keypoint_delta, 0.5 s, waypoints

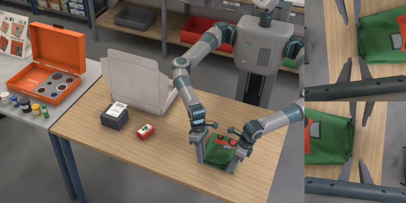R 203 1344 1087, 12 95 -29, -48 -20 -85, 24. L 329 1345 1023, -31 95 -8, 40 20 90, 24. Base. Camera 2183, -2 66 75, 100 3 0

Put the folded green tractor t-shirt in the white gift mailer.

R494443500499502496493496487 L501443496499501497496495486 B500500500
